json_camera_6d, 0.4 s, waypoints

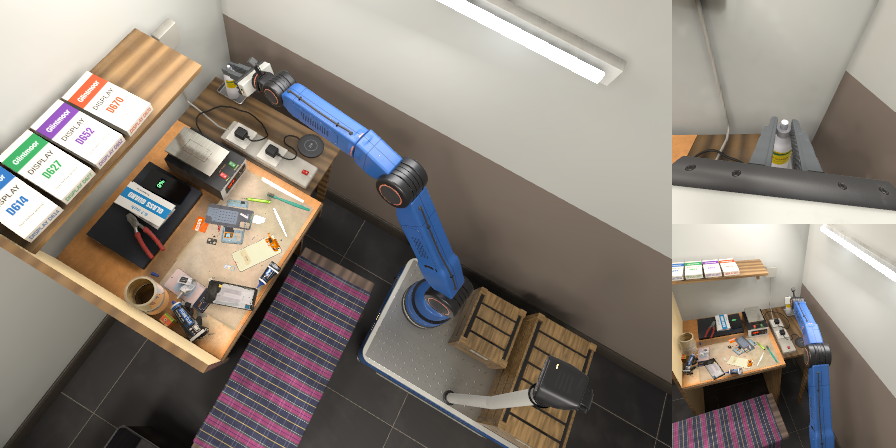R -377 -548 1475, -73 -43 53, 64 -69 33, 23. Camera 1383, 12 -34 -93
{"arm": {"position": [-0.377, -0.548, 1.475], "rotation": [-0.218, -0.583, -0.783, 0.643, -0.689, 0.334], "gripper": 0.023}}

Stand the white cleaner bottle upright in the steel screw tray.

{"arm": {"position": [-0.377, -0.547, 1.475], "rotation": [-0.217, -0.582, -0.784, 0.643, -0.689, 0.334], "gripper": 0.050}}
